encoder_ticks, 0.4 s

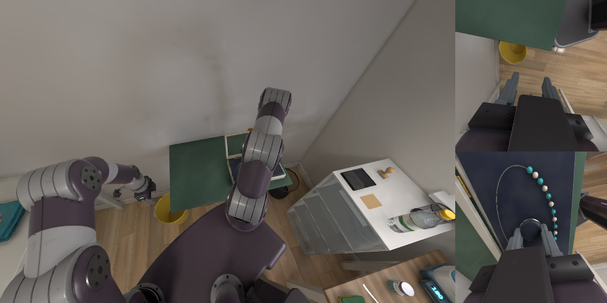R joints 62 41 26 102 1 14 57, 223 -489 72, -2 5 -100, -87 49 4, 40. L joints -21 34 30 89 0 26 -98, 431 43 124, -1 0 -100, -88 48 1, 50. Torso joints 783. Base. Camera -4 -52 849, 43 -40 -81, -68 -74 0
2750,2519,2341,3205,2055,2209,2697,40,1807,2437,2390,3066,2053,2349,932,50,783,0,0,2048

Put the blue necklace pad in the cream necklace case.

2751,2522,2354,3207,2048,2163,2703,20,1807,2437,2390,3066,2053,2349,932,50,783,0,0,2048
